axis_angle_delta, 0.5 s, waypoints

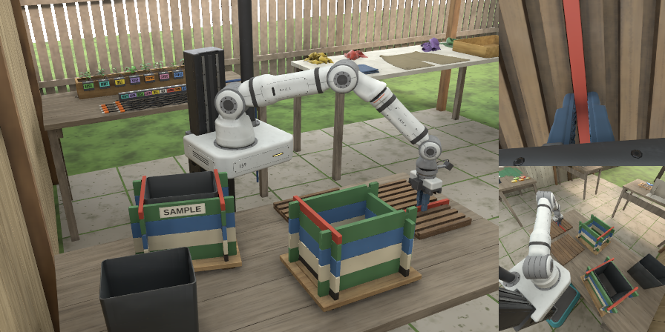R 583 436 38, 0 0 -100, 98 -19 0, 12. Base. Camera 1488 -856 880, -77 49 -41, 55 83 -3

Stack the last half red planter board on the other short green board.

position: 0.0 0.0 2.1; rotation: 0.60 -0.80 0.00 0.1; gripper: 0.0
base: 0.0 0.0 0.0
